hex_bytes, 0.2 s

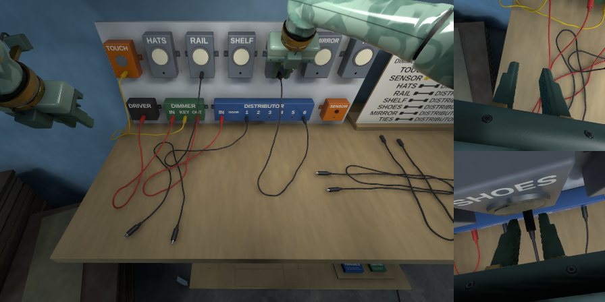R 150 250 555, -1 86 50, 100 2 -1, 24. L -316 264 353, 0 86 52, 100 0 0, 27. Base. Head 0 45. Camera 470, 0 71 71, 100 0 0

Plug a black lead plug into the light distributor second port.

7FD7FC783800800800C7A800800800800800800C0D800800800800800
